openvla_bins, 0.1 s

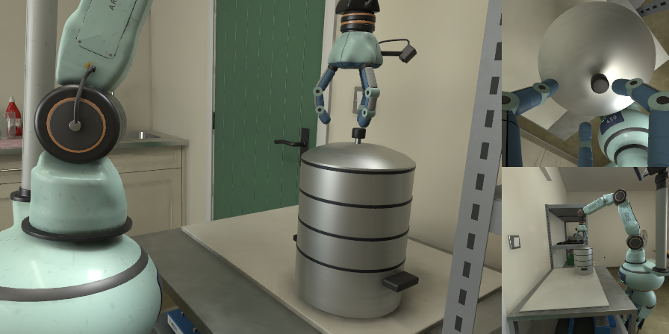R 184 -92 717, -3 98 19, -68 12 -72, 72, tips 0 -45 147, 38 22 147, -37 21 147. Base. Camera 394, 3 -98 -19

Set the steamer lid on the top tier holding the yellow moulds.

120 120 142 128 120 126 179 128 128 128 128 128 128 128 128 128 128 128 128
